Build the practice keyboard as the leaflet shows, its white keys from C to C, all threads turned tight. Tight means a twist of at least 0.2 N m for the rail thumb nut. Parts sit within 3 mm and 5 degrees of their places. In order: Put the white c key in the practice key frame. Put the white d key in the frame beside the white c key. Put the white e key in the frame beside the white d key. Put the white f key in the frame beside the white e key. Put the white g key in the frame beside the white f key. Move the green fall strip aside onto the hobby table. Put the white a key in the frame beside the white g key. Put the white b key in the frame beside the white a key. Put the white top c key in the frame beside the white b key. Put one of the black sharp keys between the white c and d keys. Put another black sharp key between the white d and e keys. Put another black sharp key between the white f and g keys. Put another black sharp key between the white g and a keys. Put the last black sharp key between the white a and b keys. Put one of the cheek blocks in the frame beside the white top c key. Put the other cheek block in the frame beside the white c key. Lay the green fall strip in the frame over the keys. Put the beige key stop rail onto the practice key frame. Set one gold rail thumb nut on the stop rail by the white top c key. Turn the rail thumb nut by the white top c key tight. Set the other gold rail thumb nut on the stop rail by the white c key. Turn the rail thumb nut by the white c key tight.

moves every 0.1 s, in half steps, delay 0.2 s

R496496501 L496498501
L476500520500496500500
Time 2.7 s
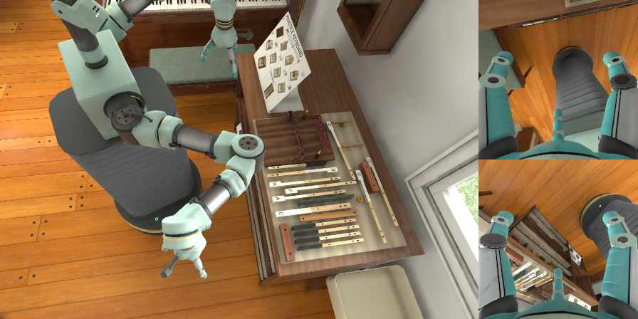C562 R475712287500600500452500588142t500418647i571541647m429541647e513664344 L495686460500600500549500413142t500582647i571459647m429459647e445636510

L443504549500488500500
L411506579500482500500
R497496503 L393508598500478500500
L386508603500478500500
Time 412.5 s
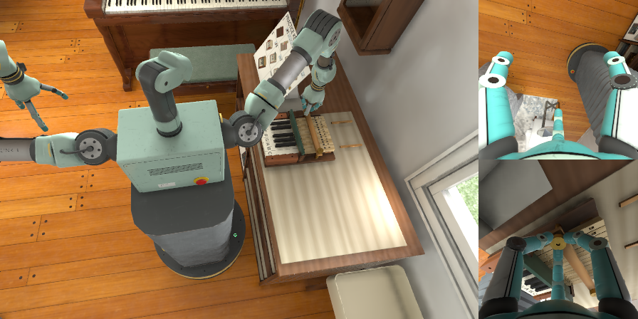C562 R593747453500600500562500421020t500482646i515510645m484509646e568627428 L337696401500600500564500577142t500582647i571459647m429459647e316667341

R501496497502642499500
R501496497502648499500t500518490i478488486
R501496497500650500500t500521489i476486484m524485483
R501496497500650500500t500522488i474485483m526484482
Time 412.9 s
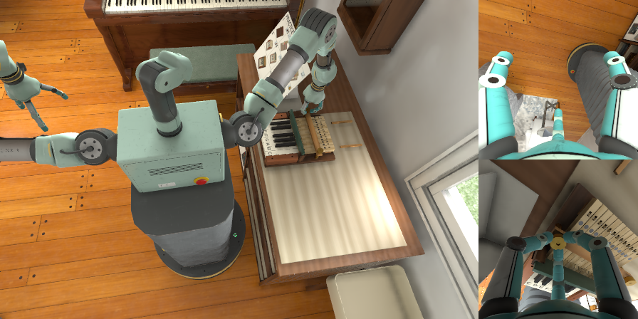C562 R593747452500600500512500401020t500482646i516509645m484509645e564627432 L337696401500600500564500577142t500582647i571459647m429459647e316667341

R501496497500650500500
R501496497500650500500
R500496500500650500500i475486483
R500496500502650499500
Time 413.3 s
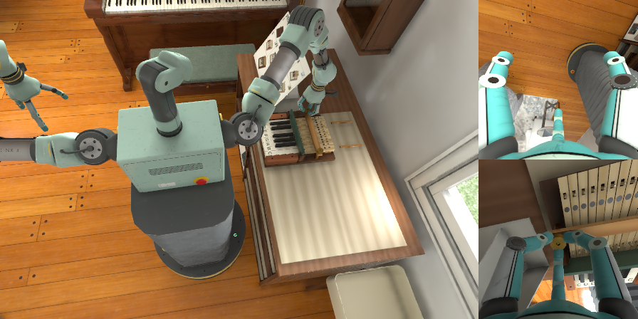C562 R593747452500600500437500423020t500482646i515509645m484509645e557629438 L337696401500600500564500577142t500582647i571459647m429459647e316667341

R500496500502652499500
R501496497502652499500
R502496499502650499500t500521489m525484483e444556543
R502496499500650500500
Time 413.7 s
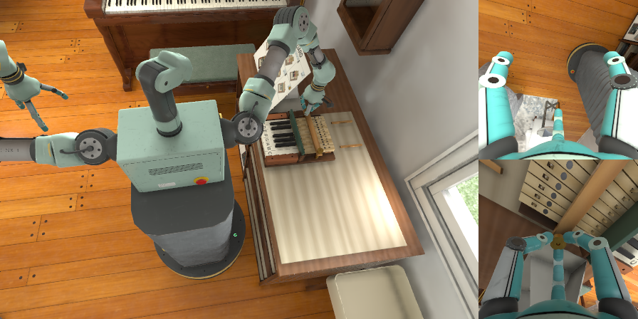C562 R593747452500600500400500503020t500482646i515509645m484509645e545637448 L337696401500600500564500577142t500582647i571459647m429459647e316667341

R502496499500650500500
R502496499500650500500e458558530
R502496499502650499500i476486484m524484483
R502496499502652499500
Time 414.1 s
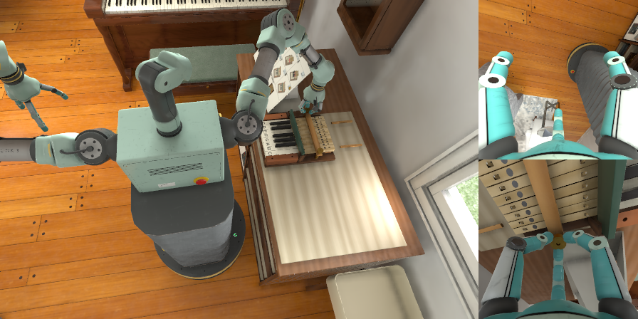C562 R593747452500600500426500567020t500482646i515509645m484509645e539644453 L337696401500600500564500577142t500582647i571459647m429459647e316667341

R501496497502652499500t500516492i481490489m518488489
R501496497502652499500t500506498i493496497m507496497e466558518
R501496497503644501500t500499500i500501500m499500500
R501496497501606502500t500498500i501501500m498501500
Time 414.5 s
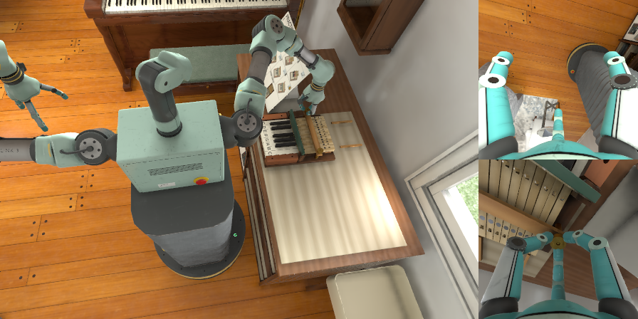C562 R593747453500600500498500600020t500482646i516509646m484509645e532653457 L337696401500600500564500577142t500582647i571459647m429459647e316667341

R501498497501562502500t500497499i502502499m497501499
R502498499t500496499i503502499m497501499
Rt500495500i504503500m495502500
Rm496502501
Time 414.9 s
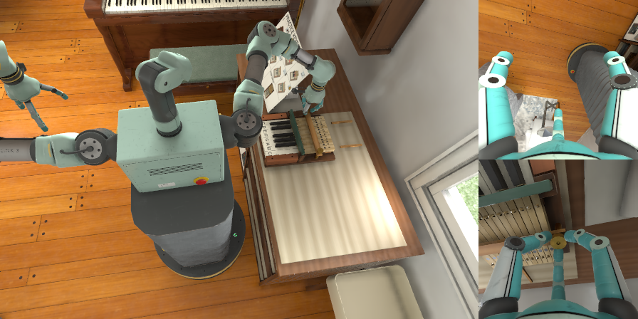C562 R593747452500600500557500582026t500479646i518510646m482511646e529659459 L337696401500600500564500577142t500582647i571459647m429459647e316667341

Ri503502501
R501498497500492500500
R501498497500454500500
R501498497500412500500t500499500e512466493
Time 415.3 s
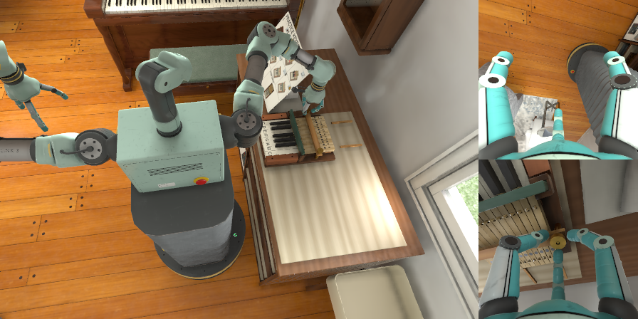C562 R593747453500600500560500580035t500475646i522513646m478513646e529660459 L337696401500600500564500577142t500582647i571459647m429459647e316667341

R501498497500376500500
R502498499500358500500e526444484
R501498497500352500500
R502498499500350500500
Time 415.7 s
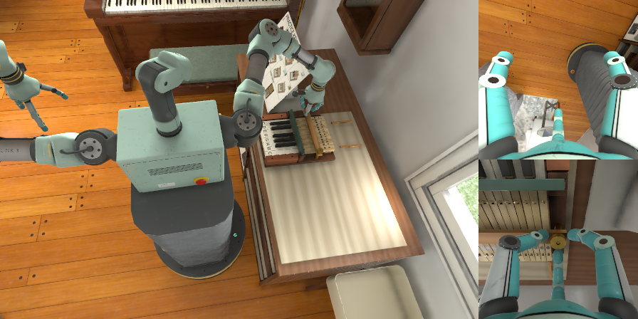C562 R593747453500600500529500596037t500474646i523513646m478513646e531656458 L337696401500600500564500577142t500582647i571459647m429459647e316667341

R500498500500350500500e535446477
R502498499499350498500
R500498500499348498500e546444468
R501498497500348500500
